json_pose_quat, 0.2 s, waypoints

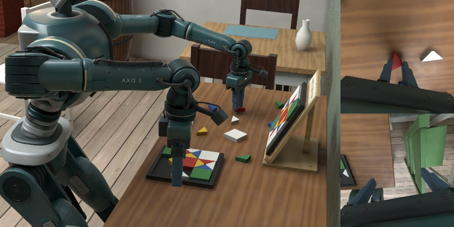R 386 -429 220, 0 0 -100, 0 -100 0, 110. L 542 371 32, 1 0 -100, -50 -87 -1, 24. Base. Camera 449 -1470 818, -7 91 -41, 100 9 2
{"right": {"position": [0.386, -0.429, 0.220], "rotation": [0.000, 1.000, 0.000, 0.000], "gripper": 0.110}, "left": {"position": [0.542, 0.371, 0.032], "rotation": [0.003, -0.967, 0.256, -0.005], "gripper": 0.024}, "base": [0.000, 0.000, 0.000]}

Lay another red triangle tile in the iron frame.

{"left": {"position": [0.536, 0.353, 0.054], "rotation": [0.003, -0.960, 0.281, -0.005], "gripper": 0.019}}
